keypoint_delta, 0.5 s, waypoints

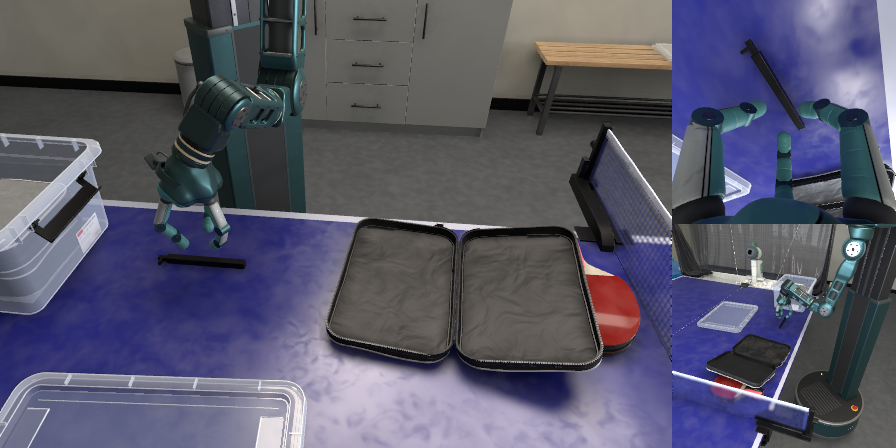R -230 534 624, 1 100 -1, 91 0 41, 43, tips 0 -33 151, 25 14 150, -25 14 150. Camera 601, 0 63 78, 100 0 0

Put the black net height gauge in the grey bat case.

R487502497488500497510501506t500497502i507503502m493503502
